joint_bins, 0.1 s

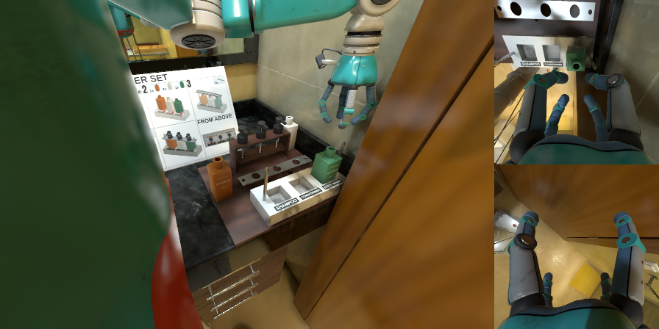R joints 85 140 -38 128 -52 87 -63, 236 -437 626, 56 -3 -83, -7 -100 -1, 126, tips 0 -73 123, 72 0 123, 0 72 123, -72 0 123. L joints 50 48 -42 85 69 -95 -101, 512 299 224, 2 -6 -100, 74 67 -3, 39, tips 0 26 123, 26 0 123, 0 -26 123, -26 0 123. Torso joints 601. Base. Head 58 38. Camera 121 73 407, 42 67 -62, 85 -53 0

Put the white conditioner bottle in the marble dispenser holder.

128 128 128 128 128 128 128 255 128 128 128 128 128 128 128 128 128 128 128 128 131 130 123 118 131 133 119 79 128 128 128 128 128 128 128 128 128 128 128 128 128 128 128 128 128 128
